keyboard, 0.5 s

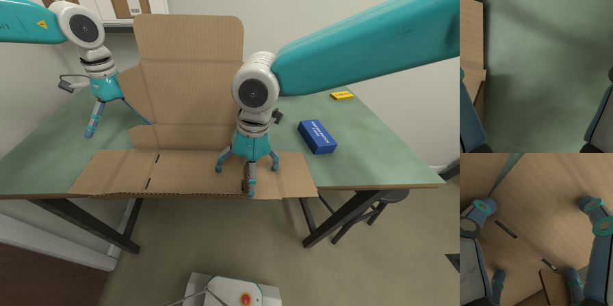R 43 328 247, 0 100 1, 3 1 -100, 116, tips 0 -63 124, 66 0 123, 0 66 123, -69 0 122. L -287 287 391, 0 100 1, -87 0 49, 126, tips 0 105 99, 104 0 100, 0 -105 99, -104 0 100. Base. Head 8 48. Camera 1142, 0 74 67, 100 0 0

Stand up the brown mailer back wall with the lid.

R> d5 r3 s2 e3 z9 thumb 0 -7 -3 index 8 0 -1 middle 0 7 0 ring -3 0 1 L> s3
